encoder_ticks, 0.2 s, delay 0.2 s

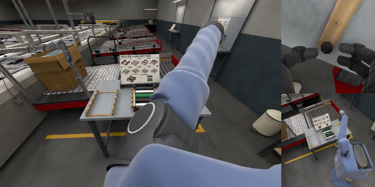R joints 43 117 -112 54 -37 51 98, -133 -1194 61, 1 2 -100, 66 -75 -1, 39, tips 0 -31 159, 15 30 160, -15 30 160. Torso joints 673. Base. Head -74 37. Camera 73 -97 653, 22 -77 -60, -96 -28 0
2540,3378,770,2664,1624,2629,3160,39,0,-31,159,15,30,160,-15,30,160,673,0,0,2048,1208,2465

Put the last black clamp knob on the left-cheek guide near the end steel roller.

2544,3377,769,2670,1622,2612,3165,39,0,-32,159,15,30,160,-15,30,160,673,0,0,2048,1209,2465
